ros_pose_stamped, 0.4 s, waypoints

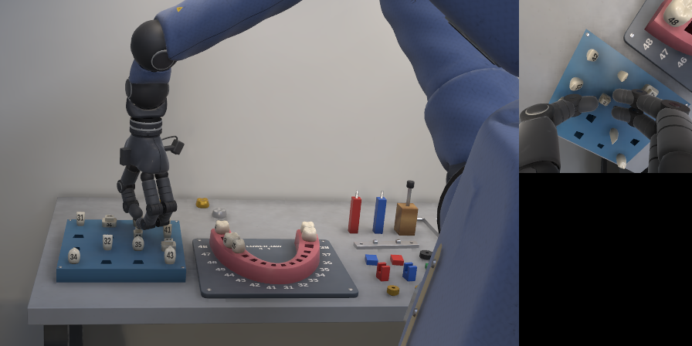R 718 -549 855, 1 -1 -100, -83 56 -2, 20, tips 0 -23 158, 15 20 160, -15 21 161. Base. Camera 94 777 1420, 27 -92 -30, -95 -31 7
pose: {position: {x: 0.7182, y: -0.5489, z: 0.8555}, orientation: {x: -0.468, y: 0.883, z: -0.007, w: 0.003}}
gripper: {position: 0.0204}
thumb: {thumb_x: 0.0000, thumb_y: -0.0226, thumb_z: 0.1585}
index: {index_x: 0.0152, index_y: 0.0200, index_z: 0.1600}
middle: {middle_x: -0.0152, middle_y: 0.0206, middle_z: 0.1606}
base: {forward: 0.0000, left: 0.0000, turn_left: 0.000}

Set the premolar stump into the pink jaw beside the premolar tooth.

pose: {position: {x: 0.7185, y: -0.5498, z: 0.8318}, orientation: {x: -0.468, y: 0.884, z: -0.008, w: 0.003}}
gripper: {position: 0.0207}
thumb: {thumb_x: 0.0000, thumb_y: -0.0233, thumb_z: 0.1593}
index: {index_x: 0.0152, index_y: 0.0203, index_z: 0.1602}
middle: {middle_x: -0.0152, middle_y: 0.0205, middle_z: 0.1605}
base: {forward: -0.0004, left: 0.0003, turn_left: 0.000}
